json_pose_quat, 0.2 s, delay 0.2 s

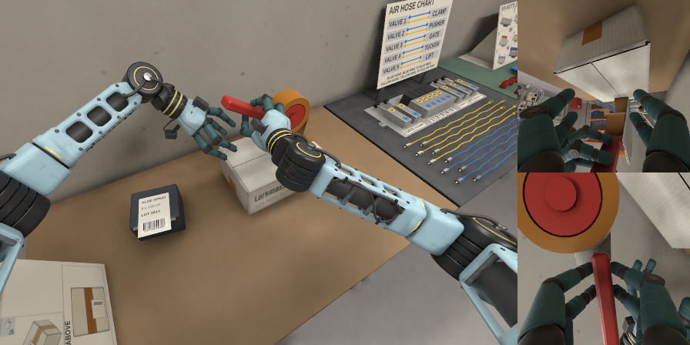R 605 7 263, 93 34 -15, -33 57 -75, 16, tips 18 -18 130, 19 14 130, -19 18 130, -19 -14 129. L 590 83 194, 6 -70 -71, 100 9 0, 79, tips 18 48 132, 19 -47 132, -19 -46 132, -19 46 131. Base. Head 0 49. Camera 131 2 588, 66 0 -75, 0 -100 0
{"right": {"position": [0.605, 0.007, 0.263], "rotation": [0.631, -0.434, 0.622, -0.165], "gripper": 0.016, "thumb": [0.018, -0.018, 0.130], "index": [0.019, 0.014, 0.130], "middle": [-0.019, 0.018, 0.130], "ring": [-0.019, -0.014, 0.129]}, "left": {"position": [0.590, 0.083, 0.194], "rotation": [0.281, 0.625, 0.681, -0.258], "gripper": 0.079, "thumb": [0.018, 0.048, 0.132], "index": [0.019, -0.047, 0.132], "middle": [-0.019, -0.046, 0.132], "ring": [-0.019, 0.046, 0.131]}, "base": [0.000, 0.000, 0.000], "head": [0.001, 0.850]}

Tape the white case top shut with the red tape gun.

{"right": {"position": [0.607, 0.006, 0.262], "rotation": [0.632, -0.429, 0.626, -0.158], "gripper": 0.001, "thumb": [0.019, 0.001, 0.122], "index": [0.018, -0.010, 0.118], "middle": [-0.019, -0.013, 0.113], "ring": [-0.020, 0.010, 0.117]}, "left": {"position": [0.592, 0.082, 0.193], "rotation": [0.279, 0.625, 0.681, -0.259], "gripper": 0.081, "thumb": [0.018, 0.049, 0.132], "index": [0.019, -0.049, 0.131], "middle": [-0.019, -0.048, 0.131], "ring": [-0.019, 0.048, 0.131]}, "head": [-0.001, 0.850]}
